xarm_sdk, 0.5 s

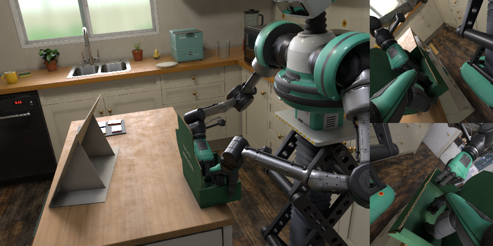R 371 -50 879, 8 0 -100, -5 100 0, 27, tips 15 26 124, 24 69 126, 7 67 125, -10 40 66, -22 39 59. L 334 95 895, 4 8 -100, -2 100 8, 6, tips 15 -37 124, 22 -58 124, 4 -57 123, -10 -44 56, -22 -42 51. Base. Camera 602 919 1516, -16 -91 -39, -98 20 -8
right.set_servo_cartesian([370.6, -50.5, 879.4, -179.8, 4.4, -177.0])
right.set_gripper_position(235)
right.move_thumb(15.2, 26.4, 124.3)
right.move_index(23.7, 68.6, 126.3)
right.move_middle(6.7, 67.2, 124.8)
right.move_ring(-10.3, 39.9, 66.4)
right.move_little(-21.8, 39.1, 59.5)
left.set_servo_cartesian([333.6, 95.1, 894.7, 175.5, 2.3, -178.8])
left.set_gripper_position(52)
left.move_thumb(15.4, -36.6, 123.9)
left.move_index(22.1, -57.9, 124.2)
left.move_middle(4.1, -57.1, 122.9)
left.move_ring(-9.7, -43.8, 56.0)
left.move_little(-22.0, -42.0, 50.8)
base.move(0.0, 0.0, 0.0)

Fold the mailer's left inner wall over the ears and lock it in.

right.set_servo_cartesian([372.7, -48.8, 879.5, -180.0, 4.6, -177.0])
right.set_gripper_position(247)
right.move_thumb(15.9, 26.4, 124.3)
right.move_index(24.4, 71.1, 125.9)
right.move_ring(-10.3, 40.1, 66.6)
right.move_little(-21.5, 39.2, 59.2)
left.set_servo_cartesian([335.9, 95.3, 895.0, 175.8, 2.5, -178.8])
left.set_gripper_position(0)
left.move_thumb(14.5, -49.9, 119.9)
left.move_index(22.3, -54.1, 123.4)
left.move_middle(4.2, -53.3, 121.2)
left.move_ring(-10.7, -43.8, 60.0)
left.move_little(-21.5, -42.0, 50.9)
base.move(0.1, 0.0, 0.0)
